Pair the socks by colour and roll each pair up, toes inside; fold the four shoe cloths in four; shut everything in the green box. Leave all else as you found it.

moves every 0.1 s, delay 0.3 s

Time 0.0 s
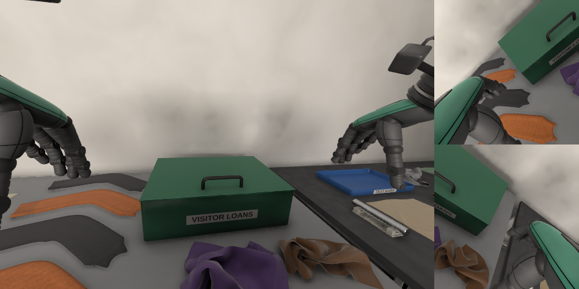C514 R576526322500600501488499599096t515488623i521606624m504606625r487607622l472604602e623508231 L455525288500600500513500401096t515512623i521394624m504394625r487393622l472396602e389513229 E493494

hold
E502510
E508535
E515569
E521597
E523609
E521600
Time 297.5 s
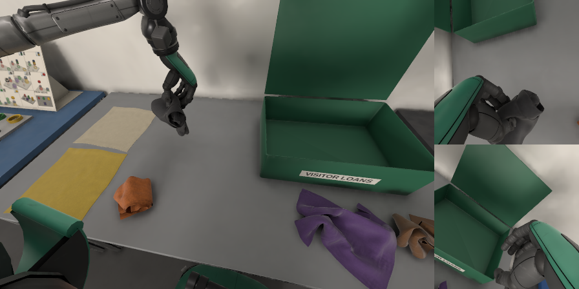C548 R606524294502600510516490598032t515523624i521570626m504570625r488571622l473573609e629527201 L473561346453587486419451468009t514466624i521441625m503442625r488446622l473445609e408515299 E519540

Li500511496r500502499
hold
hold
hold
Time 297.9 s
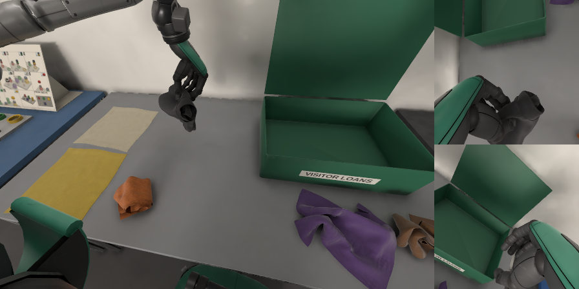C548 R606524294502600510516490598032t515523624i521570626m504570625r488571622l473573609e629527201 L478557346454587483421451464009t514466624i520441625m504442625r487446623l473446609e412513301 E519540

hold
hold
hold
hold
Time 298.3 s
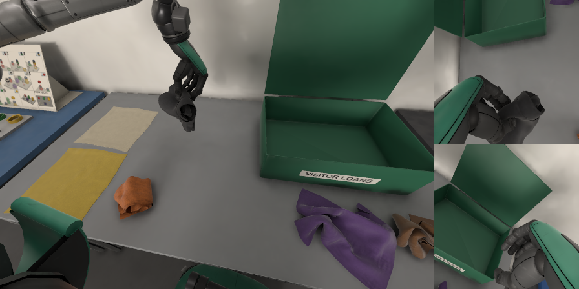C548 R606524294502600510516490598032t515523624i521570626m504570625r488571622l473573609e629527201 L478557346454587483420452464009t514466624i521441625m504442625r487447622l473446609e412513301 E519540

hold
hold
hold
hold
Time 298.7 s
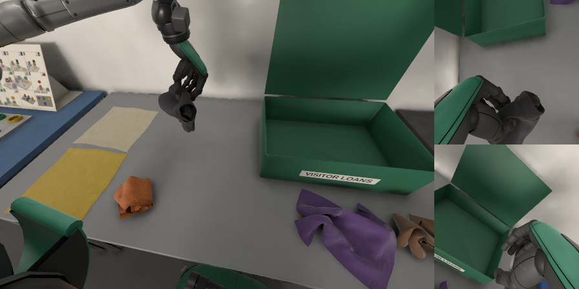C548 R606524294502600510516490598032t515523624i521570626m504570625r488571622l473573609e629527201 L478557346454587483420452464009t514466624i521441625m504442625r487447622l473446609e412513301 E519540

hold
hold
hold
hold
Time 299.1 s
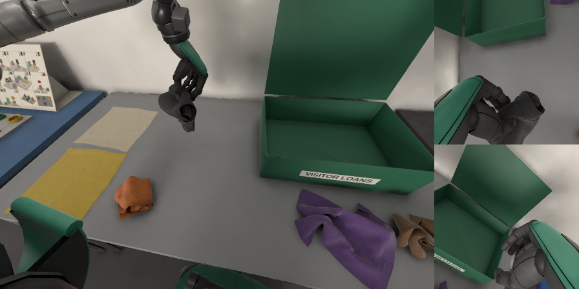C548 R606524294502600510516490598032t515523624i521570626m504570625r488571622l473573609e629527201 L478557346454587483420452464009t514466624i521441625m504442625r487447622l473446609e412513301 E519540

hold
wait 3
L518492500501494499500
L536486501502489498500
L546485501502488498500e531486512
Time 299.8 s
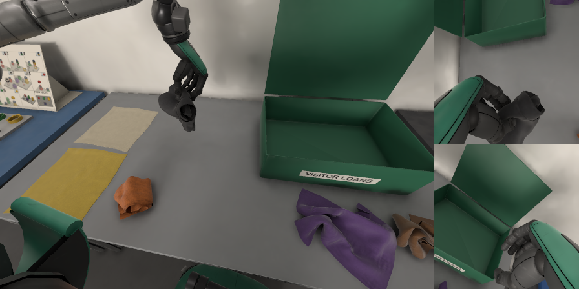C548 R606524294502600510516490598032t515523624i521570626m504570625r488571622l473573609e629527201 L478557346454587483420452464009t514466624i521441625m504442625r487447622l473446609e412513301 E519540

L547488500502488498500e532485510
L546491500502488498500
L546494501502487497500
L546497501502487497500
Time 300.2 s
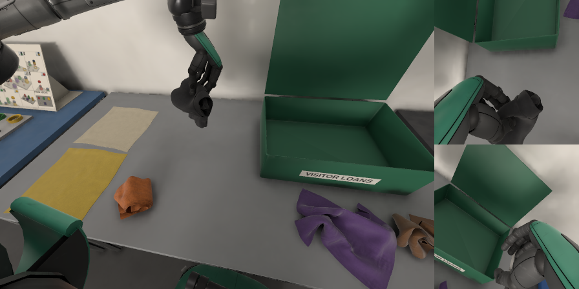C548 R606524294502600510516490598032t515523624i521570626m504570625r488571622l473573609e629527201 L491553346459589479425454453009t514466624i521441625m504442625r487447622l473446609e420509305 E519540

L546499500502488497500
L547500499502488497500e538494504
L547500499502488497500e539493501
L546501499502488498500e539496499
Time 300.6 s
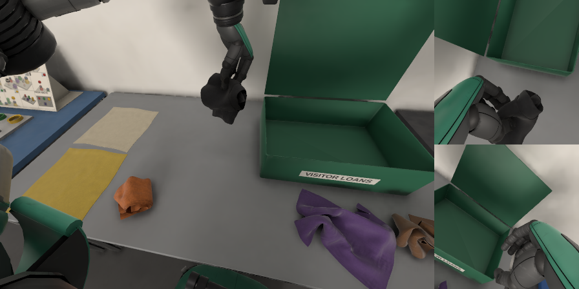C548 R606524294502600510516490598032t515523624i521570626m504570625r488571622l473573609e629527201 L514550346467591473435458437009t513466624i521441625m504442625r487447622l473446609e439505310 E519540

L546503500502488498500e541500498
L546504500502488497500e541501496
L545506499502487497500
L545505499503487497500
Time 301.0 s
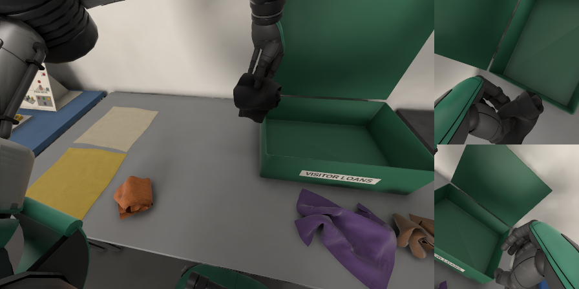C548 R606524294502600510516490598032t515523624i521570626m504570625r488571622l473573609e629527201 L532551346474592470444460427008t513465624i521442625m504442625r487447622l473446609e452503310 E519540

L543507499503489497500
L527514499503493498500
L509522501503497498500
L499525503503500498500e493505506
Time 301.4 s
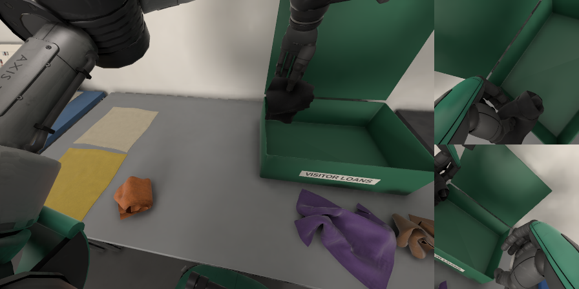C548 R606524294502600510516490598032t515523624i521570626m504570625r488571622l473573609e629527201 L552553346483593468457464417008t513465624i521442625m504442625r487447622l473446609e471505307 E519540

L498526503503500498500e493504504
L499527502503500499500
L500530501503500499500m500507497
L500530501
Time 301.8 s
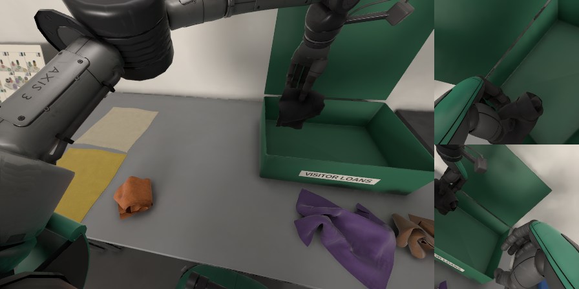C548 R606524294502600510516490598032t515523624i521570626m504570625r488571622l473573609e629527201 L559562346487595471462468413008t513465624i521442625m504442625r487447622l473446609e476509307 E519540

L500529501502500499500
L500525501
L499520501
L500517501501500499500
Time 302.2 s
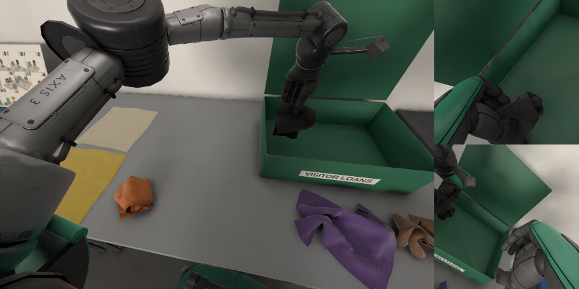C548 R606524294502600510516490598032t515523624i521570626m504570625r488571622l473573609e628527201 L559574347489596475461472412008t513465624i521442625m504442625r487447622l473446609e474513309 E519540

L500515501
L500509500501500500500
hold
hold
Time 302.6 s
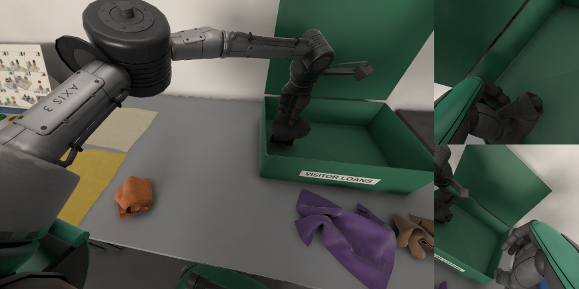C548 R606524294502600510516490598032t515523624i521570626m504570625r488571622l473573609e629527201 L559584348490597476461474411008t513465624i521442625m504442625r487447622l473446609e474517310 E519540

hold
hold
hold
hold
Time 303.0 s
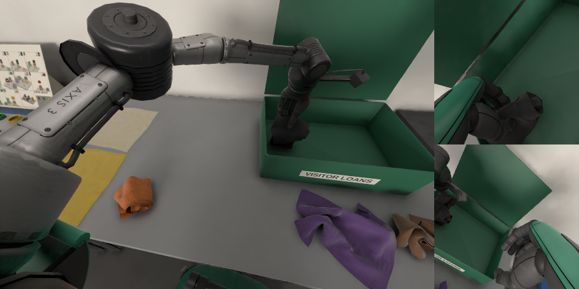C548 R606524294502600510516490598032t515523624i521570626m504570625r488571622l473573609e629527201 L559586348490597477461475411008t513465624i521442625m504442625r487447622l473446609e474518310 E519540

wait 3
L498509498e499500500
L497517498e499504501
L499518503e502507500
L501514510
